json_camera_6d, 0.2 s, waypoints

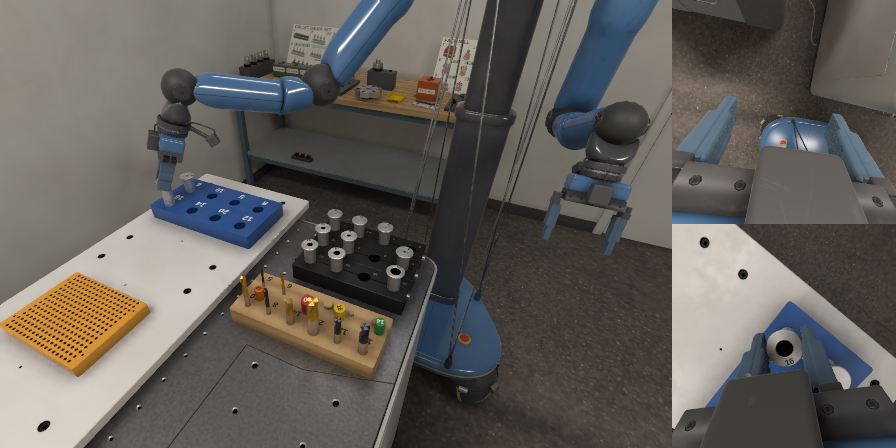R -408 -102 847, -36 83 42, -41 -55 73, 35. L 468 32 698, -17 94 28, -91 -26 33, 94. Base. Camera 1449, 1 -80 -60
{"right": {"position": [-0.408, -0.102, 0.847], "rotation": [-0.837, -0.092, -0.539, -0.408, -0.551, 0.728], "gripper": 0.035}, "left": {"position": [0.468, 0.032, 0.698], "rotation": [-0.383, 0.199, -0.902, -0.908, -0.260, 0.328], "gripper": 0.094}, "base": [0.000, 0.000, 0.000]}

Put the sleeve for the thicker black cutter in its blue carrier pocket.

{"right": {"position": [-0.408, -0.083, 0.862], "rotation": [-0.836, -0.088, -0.542, -0.415, -0.546, 0.728], "gripper": 0.000}, "left": {"position": [0.468, 0.032, 0.698], "rotation": [-0.383, 0.198, -0.902, -0.908, -0.261, 0.328], "gripper": 0.094}, "base": [0.001, 0.000, -0.001]}
